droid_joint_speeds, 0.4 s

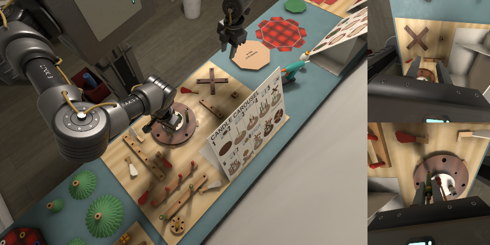R joints 90 16 -118 113 -64 -11 -94, 423 -134 140, 0 0 -100, -99 -14 0, 16. L joints 109 35 -115 122 -70 6 69, 450 240 280, 0 0 -100, 96 -28 0, 40. Torso joints 822. Base. Camera 712 -303 877, -31 28 -91, 77 63 -7

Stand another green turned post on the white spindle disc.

[-0.06, -0.01, -0.02, -0.05, 0.02, -0.04, -0.04, 1.00, 0.00, 0.00, 0.00, 0.00, 0.00, 0.00, 0.00, 0.64, 0.000, 0.000, 0.000, 0.000]
